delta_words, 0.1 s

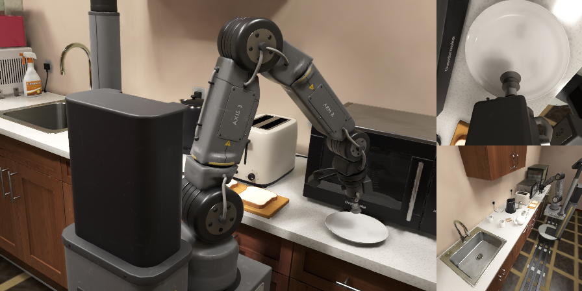R 372 467 913, 29 95 13, 8 11 -99, 40. Base. Camera 1363, 2 32 95, 100 -5 0

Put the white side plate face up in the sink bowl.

R right 4 down 19 tipnear 3 tipleft 7 close 40
